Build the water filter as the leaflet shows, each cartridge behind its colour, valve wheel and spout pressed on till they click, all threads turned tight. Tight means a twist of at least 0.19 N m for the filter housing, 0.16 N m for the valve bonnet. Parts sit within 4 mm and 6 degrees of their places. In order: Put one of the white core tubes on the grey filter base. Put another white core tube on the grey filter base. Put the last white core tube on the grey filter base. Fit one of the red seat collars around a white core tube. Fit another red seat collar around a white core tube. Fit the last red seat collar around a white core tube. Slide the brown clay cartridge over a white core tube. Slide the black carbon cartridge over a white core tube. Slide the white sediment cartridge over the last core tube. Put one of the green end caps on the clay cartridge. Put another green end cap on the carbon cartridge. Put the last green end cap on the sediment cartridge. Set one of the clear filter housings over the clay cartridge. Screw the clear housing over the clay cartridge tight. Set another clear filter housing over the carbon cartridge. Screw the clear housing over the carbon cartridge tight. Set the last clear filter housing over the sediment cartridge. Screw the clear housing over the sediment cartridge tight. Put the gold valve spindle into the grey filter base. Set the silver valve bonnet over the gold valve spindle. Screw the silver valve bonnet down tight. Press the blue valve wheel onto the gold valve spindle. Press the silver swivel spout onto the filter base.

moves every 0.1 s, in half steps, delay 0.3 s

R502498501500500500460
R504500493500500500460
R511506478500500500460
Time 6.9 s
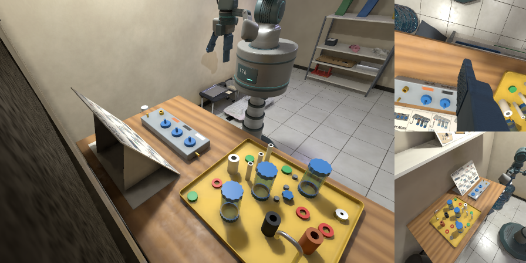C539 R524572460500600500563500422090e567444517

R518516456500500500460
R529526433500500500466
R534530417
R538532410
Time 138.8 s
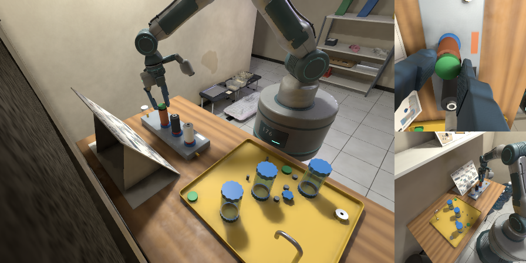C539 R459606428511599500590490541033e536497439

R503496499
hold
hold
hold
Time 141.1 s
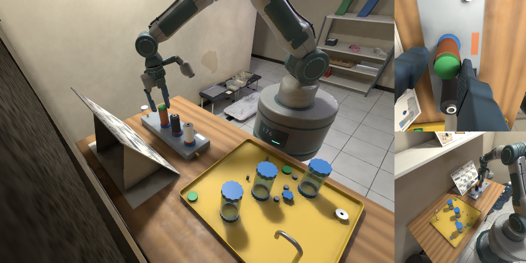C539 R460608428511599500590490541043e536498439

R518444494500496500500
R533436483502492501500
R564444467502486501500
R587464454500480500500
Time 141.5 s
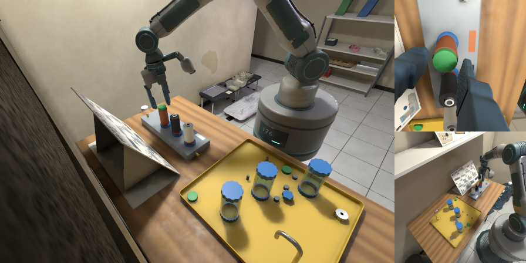C539 R461601428511599500590490542043e540495439

R601484447500476500500
R602498446500474500500
R603508445500474500500
R604512445500474500500
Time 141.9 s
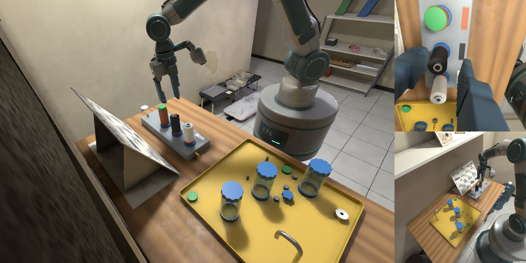C539 R477593419510600502584491554043e554485436

R605516446500476500500
R604520445500476500500
R602524446501476499500
R600526446501476499500
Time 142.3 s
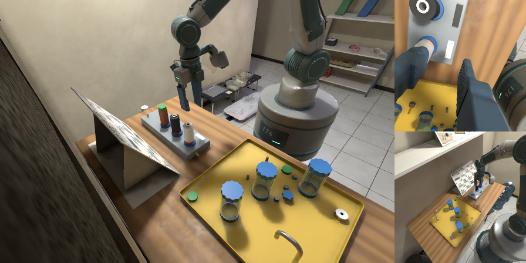C539 R498596408508600505573491568043e567479433

R599528448500476500500
R600530448499474498500
R600534446499476498500
R599534446499476498500
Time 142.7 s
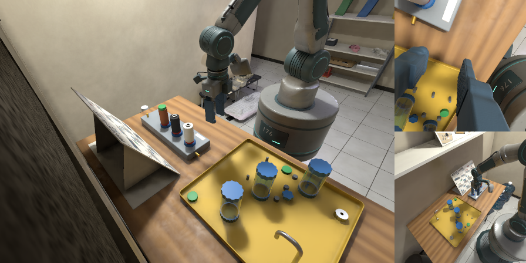C539 R519602397506600507560490580043e577476430

R598534448498476501500
R597536447498476501500
R597538448499476498500
R597540447499476498500
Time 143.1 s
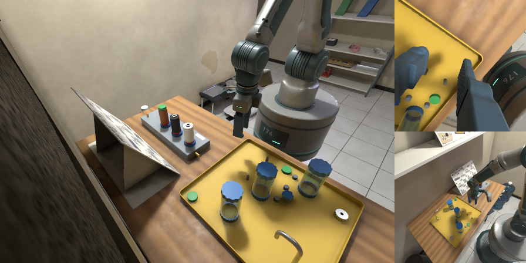C539 R539609386504600509544490589043e583475426

R594546450499478498500
R589554452497478499500
R573562459497482499500
R554564470498488499500
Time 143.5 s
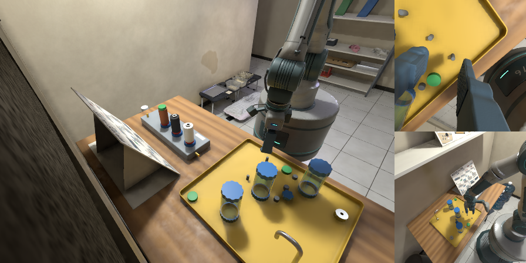C539 R559618375502599510529490595043e587477417

R531554484498494499500
R513538493
R504518499
R500504500500500498500
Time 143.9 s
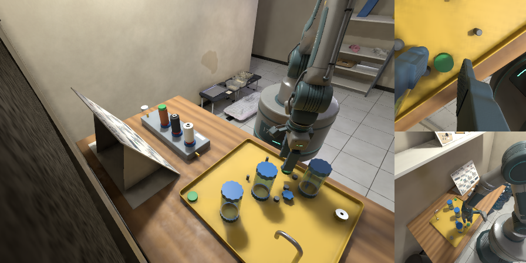C539 R571631369501600510519490598043e587482404

R500498502
hold
hold
hold
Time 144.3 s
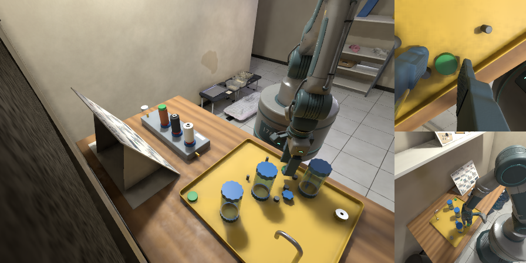C539 R571633368501600510519490598043e586483402

R498498502
R497498505
hold
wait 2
R500500502
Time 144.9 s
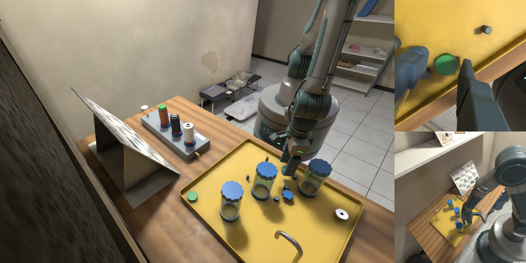C539 R571633369502600509519490598043e586483402

R500504502
R500506502
R502508502
R502508502
R500508502
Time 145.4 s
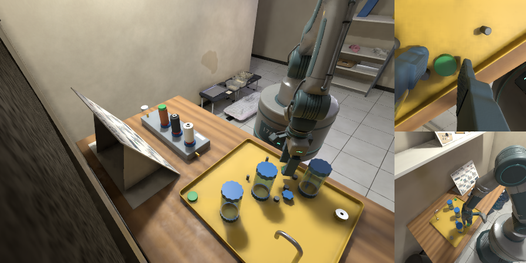C539 R571634369502600509519490598043e586484401

R500508502
R500508502
R500508502
R500508502
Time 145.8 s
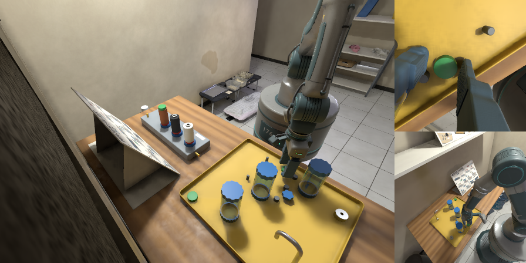C539 R571636369502600510519490598043e585485399

R500508502
R500508502
R500506502
R501498504
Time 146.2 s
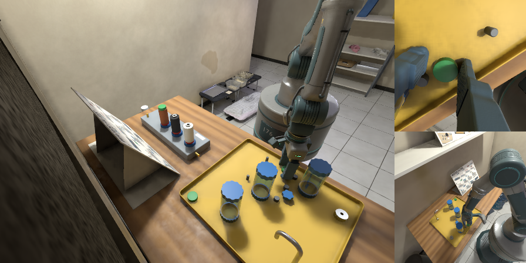C539 R571638369502600510519490598043e584486397

R501496504
hold
R500498502
hold
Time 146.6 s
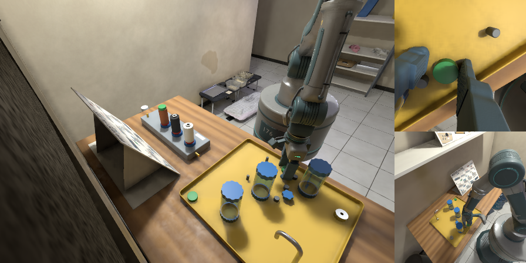C539 R571639369501600509519491598043e584486397

hold
R500498502500500500489
hold
hold
hold
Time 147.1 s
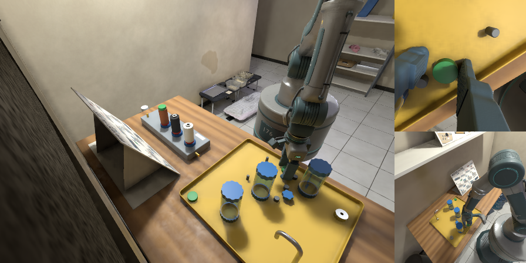C539 R571639369502600509519490598043e584486397

R498488502
R497470505
R486448509
R465430520
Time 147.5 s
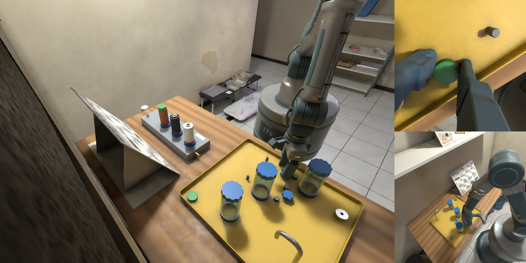C539 R571639369502600510519490598033e584486397

R443422529
R426426536
R415436541
R409444544
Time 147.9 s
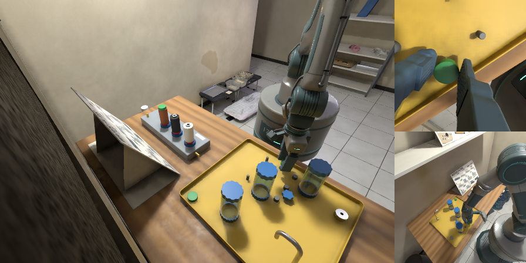C539 R566627371502600509519491598033e586479410

R407448545
R407448544
R407450544
R408450546
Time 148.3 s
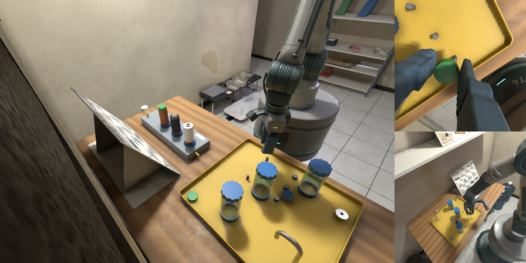C539 R548614379502600509519491598033e584476422

R406452547
R405452545
R405454545
R403456545
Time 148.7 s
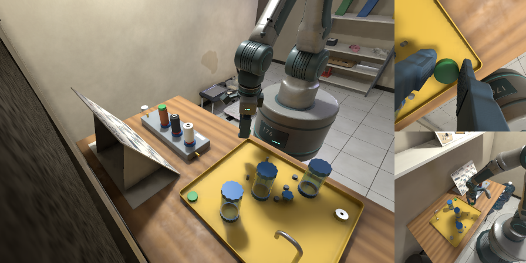C539 R529604388503600508519491598033e581475428

R402462548
R402468548
R400472548
R398478549
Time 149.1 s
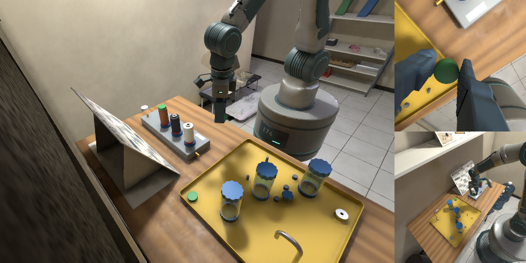C539 R509595397502600508519491598033e574477431

R398486547
R398496547
R409512542
R428532534
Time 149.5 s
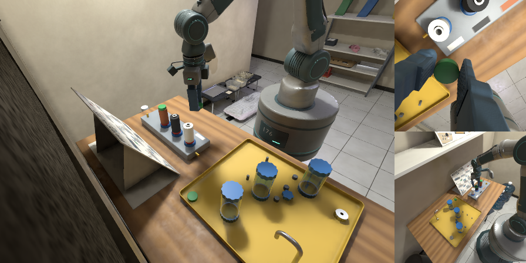C539 R488590407502600509519491598033e563481432

R456542522
R480540511
R497526503
hold
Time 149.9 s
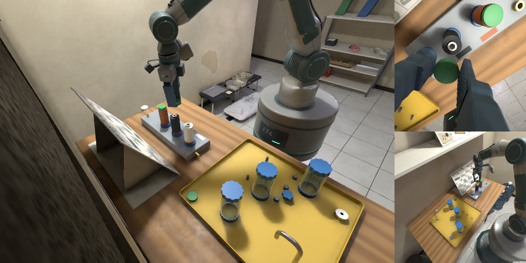C539 R470594415503600509519491598033e550488432

R502500500
hold
hold
hold
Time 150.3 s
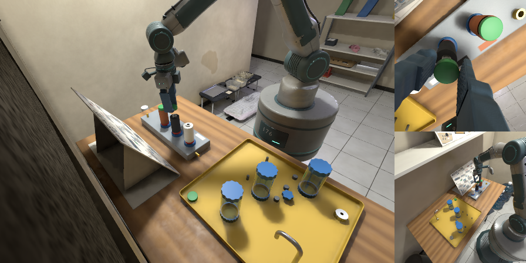C539 R468599416502600509519491598033e549489432

hold
R505498497
hold
hold
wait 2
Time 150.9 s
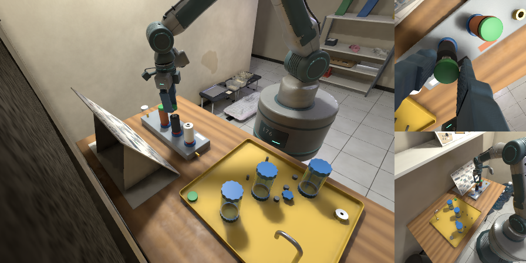C539 R469599415502600509519491598033e549489432

R504500499
R504506499
R502508500500500502500
R502508502
R504508501
R504510499
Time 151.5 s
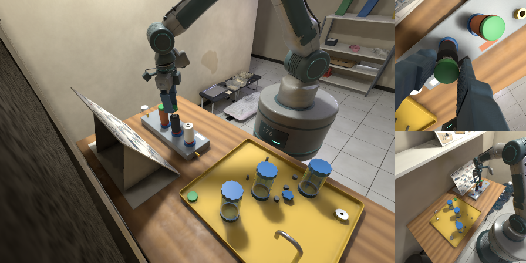C539 R469600415501600509519491598033e548489432

R502510500
R502508500
R502508502
R504508499
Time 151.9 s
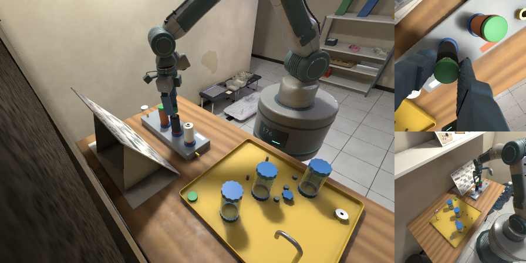C539 R469602415501600509519491598033e548490431

R504508499
R502508500500500502500
R502508500
R502508500
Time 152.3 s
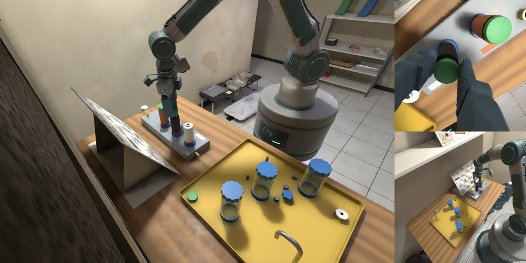C539 R469605415501600509519491598033e547490431

R504508499
R504496499
hold
hold
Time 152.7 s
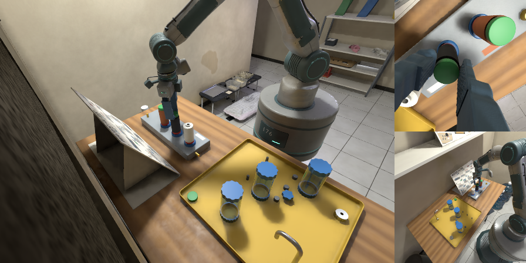C539 R468607415500600509519491598033e546491431

hold
hold
hold
R502496502
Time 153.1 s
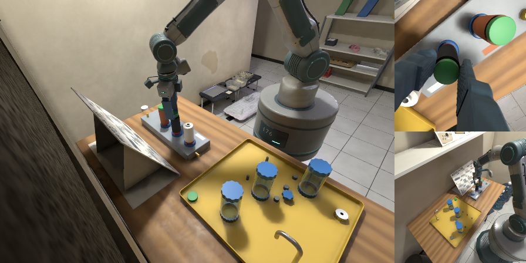C539 R469606415500600509519491598033e546491431

R502494502500500502500
R502494500499500506500
R504494499499500506500
R504494499499498506500
R502496500500498508500
R502496500500500508500
R502496502499500506500
